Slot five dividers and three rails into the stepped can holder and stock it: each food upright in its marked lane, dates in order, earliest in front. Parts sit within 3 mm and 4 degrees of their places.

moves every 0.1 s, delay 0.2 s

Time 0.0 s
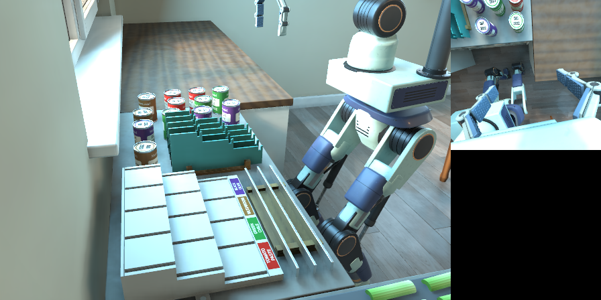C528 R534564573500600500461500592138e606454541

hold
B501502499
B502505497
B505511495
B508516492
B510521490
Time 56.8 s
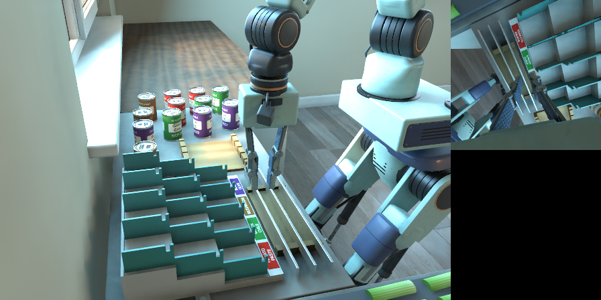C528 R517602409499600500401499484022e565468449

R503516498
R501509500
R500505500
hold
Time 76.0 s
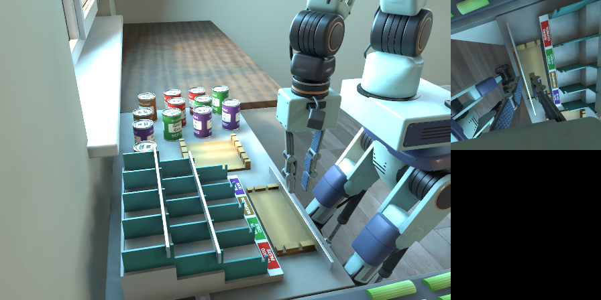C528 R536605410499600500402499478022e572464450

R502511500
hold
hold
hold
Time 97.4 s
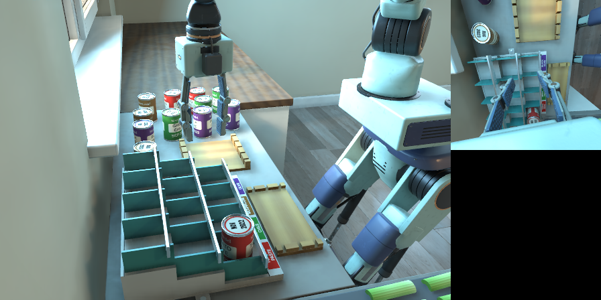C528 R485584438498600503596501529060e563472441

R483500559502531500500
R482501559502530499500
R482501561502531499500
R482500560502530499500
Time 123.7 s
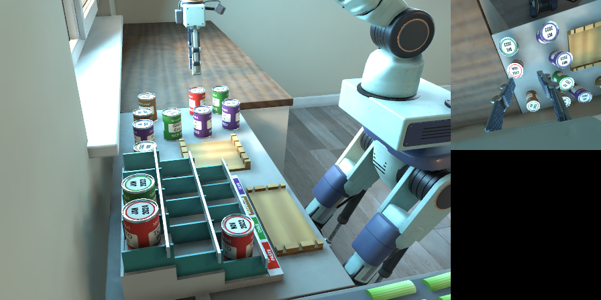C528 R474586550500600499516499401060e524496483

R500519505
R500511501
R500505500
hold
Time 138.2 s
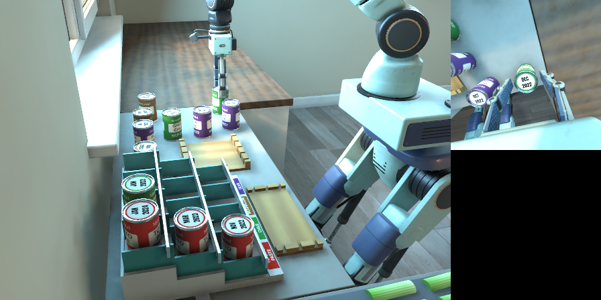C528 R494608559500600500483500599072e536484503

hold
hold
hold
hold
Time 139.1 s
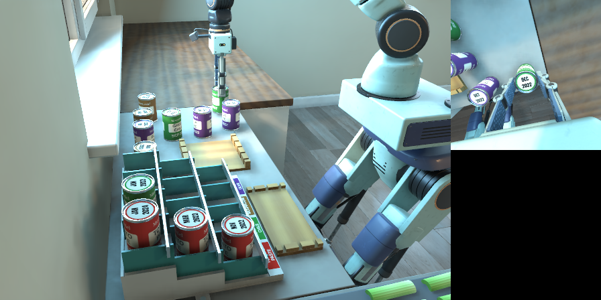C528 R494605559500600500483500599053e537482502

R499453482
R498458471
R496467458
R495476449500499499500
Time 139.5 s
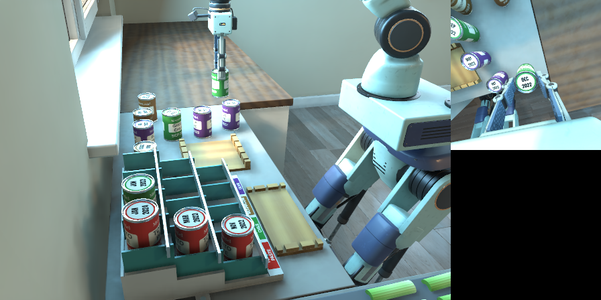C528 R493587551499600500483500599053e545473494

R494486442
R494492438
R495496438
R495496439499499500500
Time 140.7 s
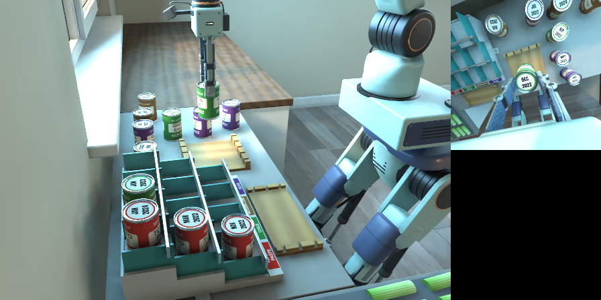C528 R486576471500600500481500598053e563463465

R494496437499499500500
R494496438
R494495439e496511474
R494495439500499500500e495512473
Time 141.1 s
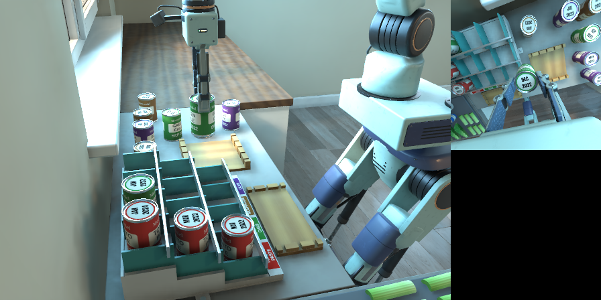C528 R484574444500600500480500598053e562466456

R494496439e494514475
R494496439e493515475
R495496441
R495497446
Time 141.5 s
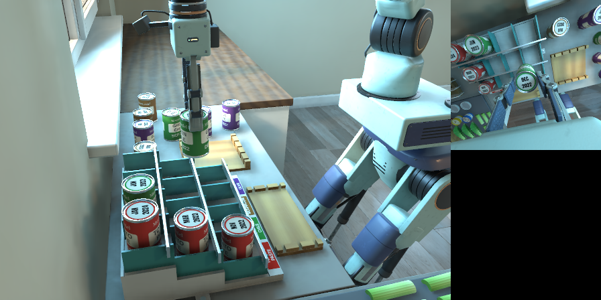C528 R482573421500600500479500598053e560470447

R495503457
R496509467
R497516477
R499520486
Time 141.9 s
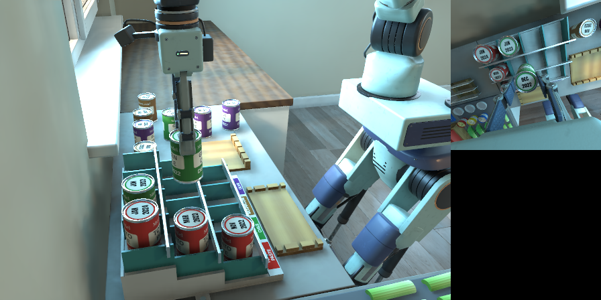C528 R480574397500600500479500598053e556480435

R500518494
R500511499
hold
hold
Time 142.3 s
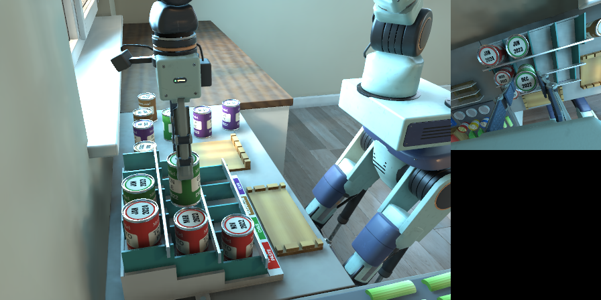C528 R480581393500600500479500598053e554483432

R500499500
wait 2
R500503500
R500507500
R500510500
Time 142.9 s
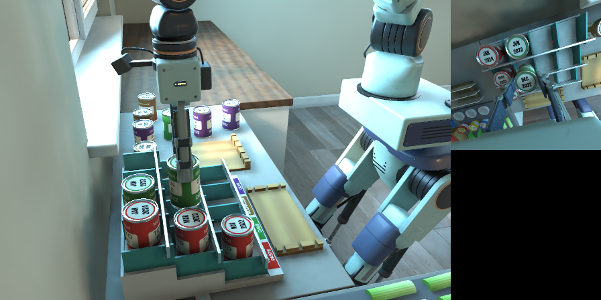C528 R480582393500600500479500598053e554483432

R500511500
R499516500
R500522500
R500523500
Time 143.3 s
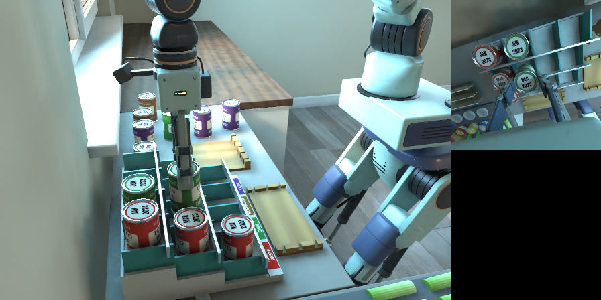C528 R480586393500600500479500598053e553485431

R500518499
R500513500
R500508500
hold
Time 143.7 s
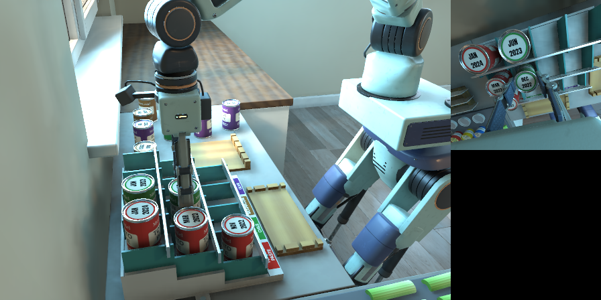C528 R479596393500600500479500598053e551488429

hold
hold
R500501499500500500510
R500500500499500500507
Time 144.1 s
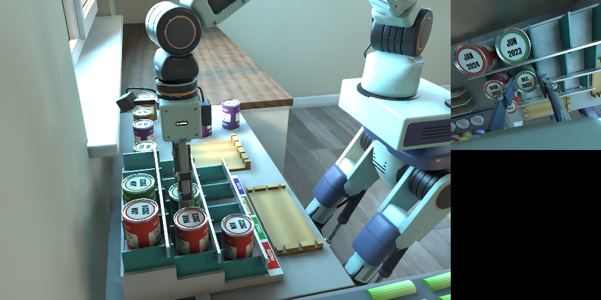C528 R479597393500600500479500598053e550489429

hold
R500499500500500500500
hold
hold
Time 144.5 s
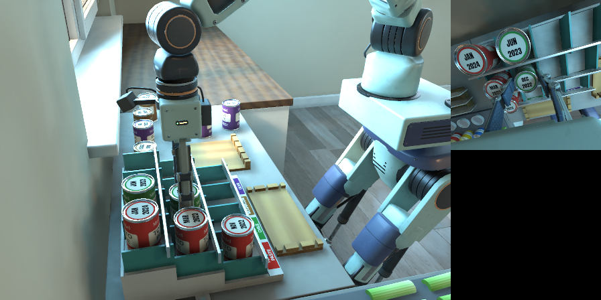C528 R479597393500600499479501598060e550488430

R500500501
hold
hold
hold
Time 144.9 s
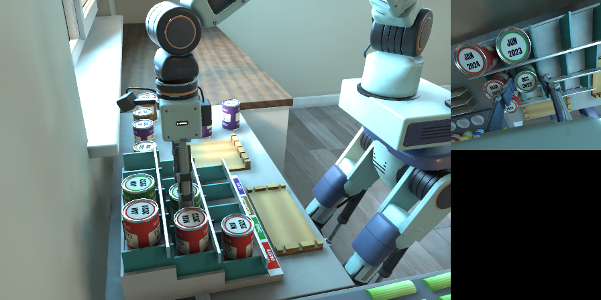C528 R479597393500600499479501598060e550488429

R500494500
R500485500
R500474501
R500468503e509490504
R499471509
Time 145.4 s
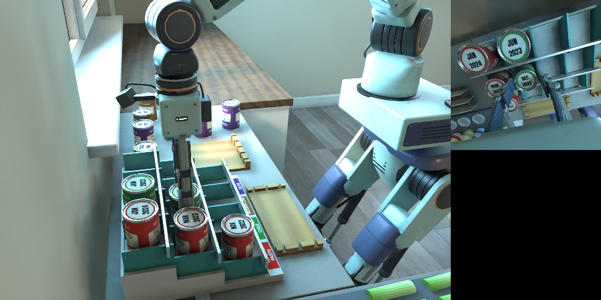C528 R479594393500600499479501598060e551487430

R497479518500501500500
R494489532500504500500
R492497543500507500500
R491501552501510499500
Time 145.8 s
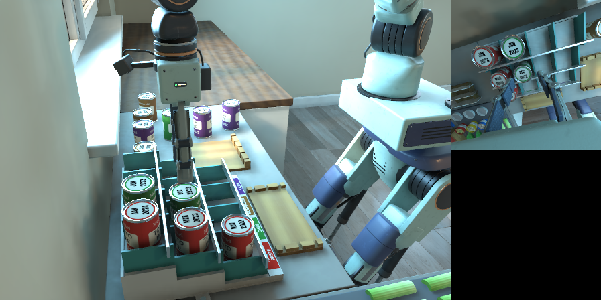C528 R478582399499600499480501598060e554481435

R490503559501513499500
R490503562500514500500
R490502563500514500500
R490502561501513500500
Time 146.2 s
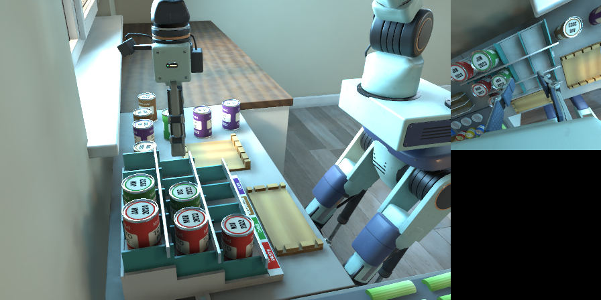C528 R474582423500600499497501600060e553476444

R489502561501514500500
R490502561500514500500e490501515
R489503562500514500500e488503515
R490503561501514500500
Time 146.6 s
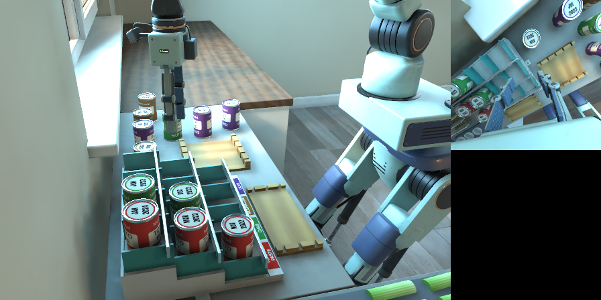C528 R470583446500600499515501599060e550475451

R489502560501513500500
R490502561501513500500
R490503561500514500500
R490502558500513500500
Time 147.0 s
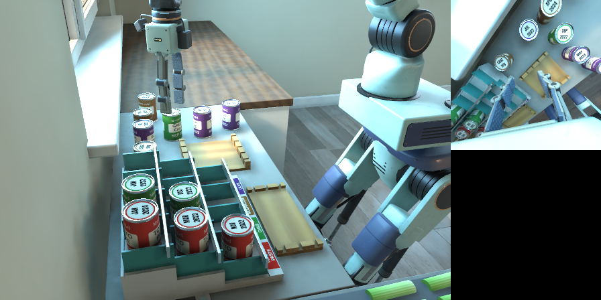C528 R464584476500600500537500593060e542477461

R490503553501512500500
R492509544501509500500
R494516533500505500500
R496522522
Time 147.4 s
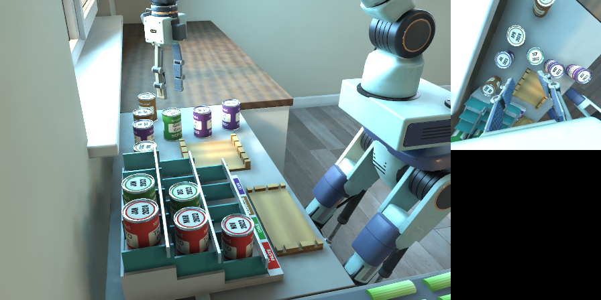C528 R461585498500600500553500585060e536481468

R498523512501501501500
R499518504
R500511501
R500505500500500500500
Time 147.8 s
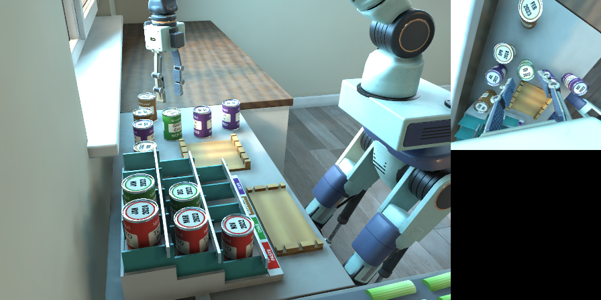C528 R459594509500600500557500582060e530487473

hold
hold
hold
hold
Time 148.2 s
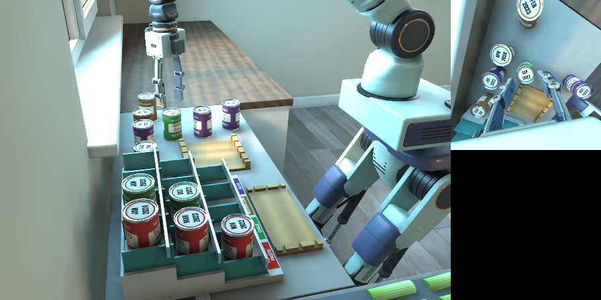C528 R459596509500600500557500582060e530488473

R500506500500500500512
R500511499
R499513499
R500513499
R500516500
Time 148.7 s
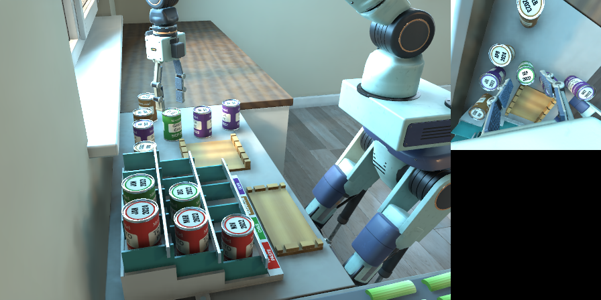C528 R459600509500600500557500582072e528489474

R500517500e494508498
R500514500e495507497
R500509500
hold
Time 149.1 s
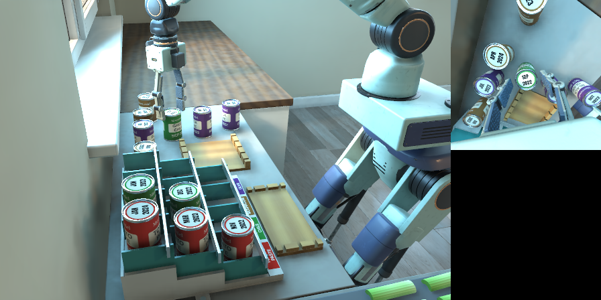C528 R459606509500600500557500582072e526492473

hold
hold
R500500500500500500468
hold
hold
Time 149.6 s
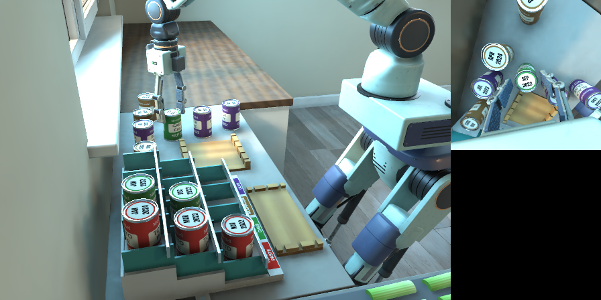C528 R459608509500600500557500582072e526493473

hold
hold
hold
hold
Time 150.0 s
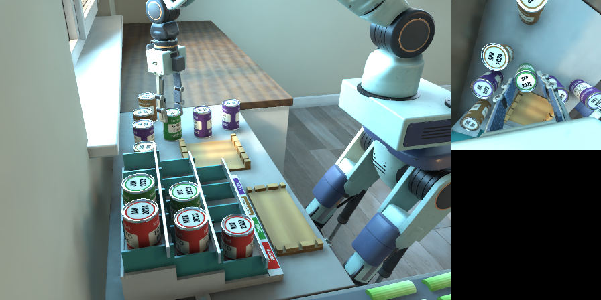C528 R459608509500600500557500582053e526493473

hold
R500494499
R500486498
R502472496
R504461492
R507459482500499500500
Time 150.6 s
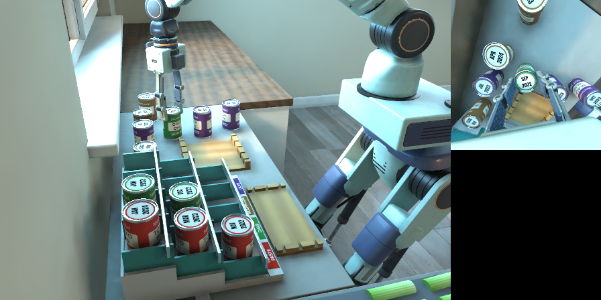C528 R459604508500600500557500582053e528490472

R510463472500497500500
R514470461500493500500
R518478451500489499500
R519487446500487499500
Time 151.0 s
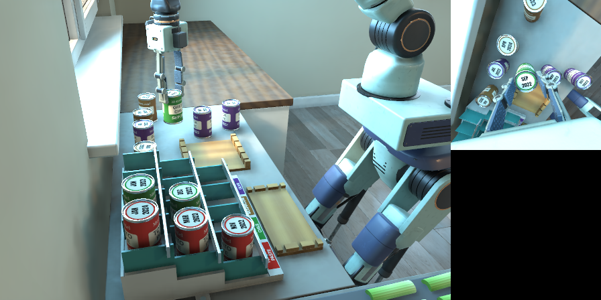C528 R462587499499600500554500584053e539479467

R519492444500487499500e524486479
R520494444500487499500e523489480
R520494443500486499500
R520494444499487499500
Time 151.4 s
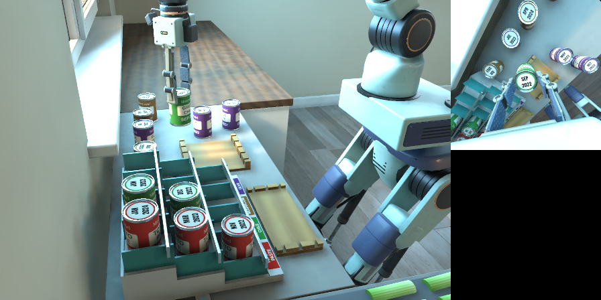C528 R471582475500600500537500593053e550472458

R520494442499487500500
R520494443500486500500
R520494443500486500500
R520494444499487499500
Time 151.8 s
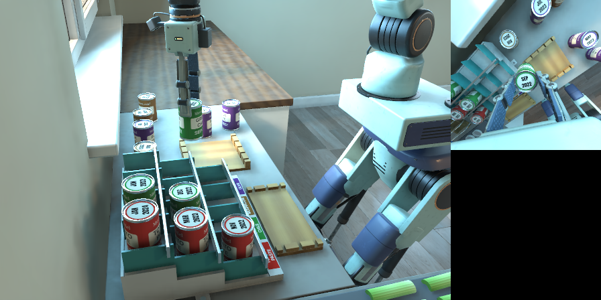C528 R480579450500600500518500598053e559468453

R520494444499487499500
R520493444500487500500e512501484
R520494445500487500500e511502483
R518497449499488500500e507504485
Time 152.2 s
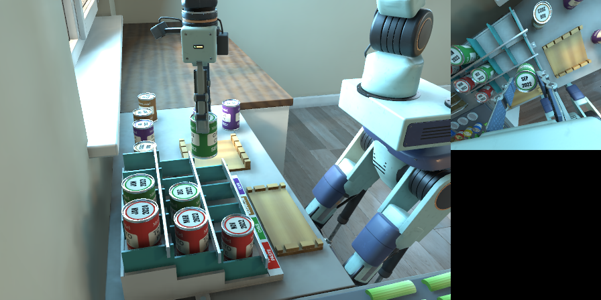C528 R488577429500600500500500600053e564468449

R515502456499490500500
R513510464499493499500
R510518473500496500500
R505523484
